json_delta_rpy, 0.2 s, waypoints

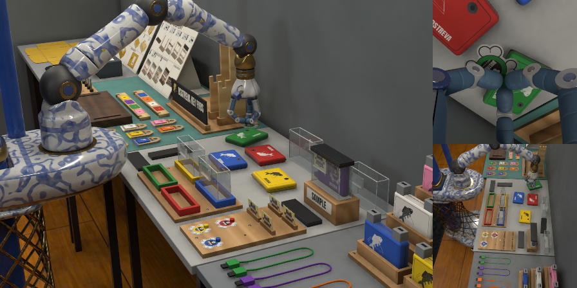R 637 58 89, -1 -1 -100, -31 95 0, 6, tips 0 -12 132, 8 4 133, -11 6 132. Base. Camera -216 -1772 780, 35 87 -35, 92 -39 -4

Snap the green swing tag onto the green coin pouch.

{"arm": {"position": {"x": 26.2, "y": 51.8, "z": -15.8}, "rotation": {"roll": 0.5, "pitch": -0.5, "yaw": 9.0}, "grip": 0.00, "thumb": {"thumb_x": 0.0, "thumb_y": 5.4, "thumb_z": -3.9}, "index": {"index_x": -9.0, "index_y": -5.0, "index_z": -7.0}, "middle": {"middle_x": 8.4, "middle_y": -4.1, "middle_z": -6.0}}, "base": {"forward": -0.1, "left": -0.1, "turn_left": 0.0}}
